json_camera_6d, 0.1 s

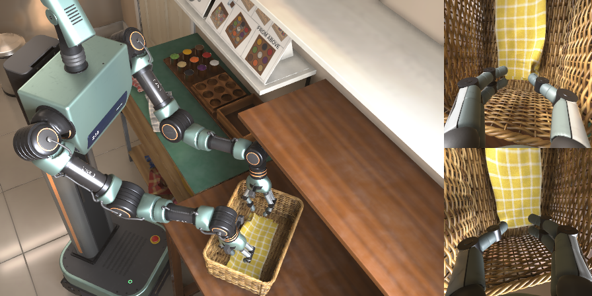R 57 351 1538, 22 59 78, 90 17 -39, 34, tips 0 -26 145, 12 25 146, -12 25 147. L 133 217 1656, 7 85 52, -91 -17 39, 34, tips 0 26 146, 12 -25 146, -12 -25 147. Base. Camera 1484, 3 -65 -76
{"right": {"position": [0.057, 0.351, 1.538], "rotation": [0.361, -0.792, 0.493, 0.905, 0.170, -0.390], "gripper": 0.034, "thumb": [0.000, -0.026, 0.145], "index": [0.012, 0.025, 0.146], "middle": [-0.012, 0.025, 0.147]}, "left": {"position": [0.133, 0.217, 1.656], "rotation": [-0.420, 0.501, -0.757, -0.905, -0.168, 0.390], "gripper": 0.034, "thumb": [0.000, 0.026, 0.146], "index": [0.012, -0.025, 0.146], "middle": [-0.012, -0.025, 0.147]}, "base": [0.000, 0.000, 0.000]}

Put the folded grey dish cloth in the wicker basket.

{"right": {"position": [0.059, 0.349, 1.536], "rotation": [0.350, -0.801, 0.485, 0.903, 0.151, -0.401], "gripper": 0.034, "thumb": [0.000, -0.026, 0.145], "index": [0.012, 0.025, 0.146], "middle": [-0.012, 0.025, 0.146]}, "left": {"position": [0.135, 0.215, 1.654], "rotation": [-0.431, 0.485, -0.761, -0.898, -0.153, 0.412], "gripper": 0.034, "thumb": [0.000, 0.026, 0.146], "index": [0.012, -0.025, 0.146], "middle": [-0.012, -0.025, 0.147]}, "base": [0.000, 0.000, 0.000]}
